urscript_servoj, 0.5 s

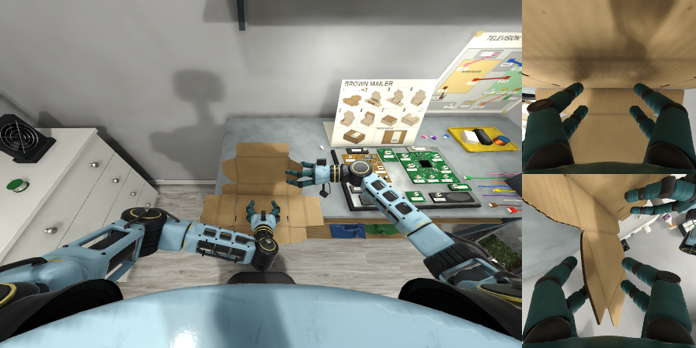R joints 15 42 -32 87 118 -56 -147, 480 -112 136, 20 93 -30, -80 33 50, 60, tips 19 -51 134, 19 25 130, -19 25 130, -19 -24 130. L joints 40 15 -107 99 -20 -90 17, 391 -9 34, 83 0 -56, 1 100 0, 67, tips 18 41 131, 19 -42 131, -19 -39 131, -19 39 131. Torso joints 761. Base. Head 0 56. Camera 125 -1 668, 55 0 -83, 0 -100 0
servoj([0.2667, 0.7275, -0.5530, 1.5229, 2.0643, -0.9753, -2.5674]) # right
rq_move(117) # right
set_thumb([0.019, -0.051, 0.134]) # right
set_index([0.019, 0.025, 0.130]) # right
set_middle([-0.019, 0.025, 0.130]) # right
set_ring([-0.019, -0.024, 0.130]) # right
servoj([0.6996, 0.2576, -1.8641, 1.7337, -0.3439, -1.5653, 0.2965]) # left
rq_move(102) # left
set_thumb([0.018, 0.041, 0.131]) # left
set_index([0.019, -0.042, 0.131]) # left
set_middle([-0.019, -0.039, 0.131]) # left
set_ring([-0.019, 0.039, 0.131]) # left
set_torso([0.761])
set_base([0.000, 0.000, 0.0000])
set_head([-0.0023, 0.9799])

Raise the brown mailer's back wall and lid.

servoj([0.2111, 1.0046, -0.5224, 1.7419, 2.0161, -0.8691, -2.2438]) # right
rq_move(132) # right
set_thumb([0.019, -0.038, 0.131]) # right
set_index([0.019, 0.038, 0.131]) # right
set_middle([-0.019, 0.038, 0.131]) # right
set_ring([-0.019, -0.038, 0.131]) # right
servoj([0.6596, 0.2568, -1.8954, 1.8545, -0.3895, -1.7041, 0.2773]) # left
rq_move(115) # left
set_thumb([0.018, 0.040, 0.131]) # left
set_index([0.019, -0.039, 0.131]) # left
set_base([0.000, 0.000, -0.0001])
set_head([-0.0051, 0.9789])
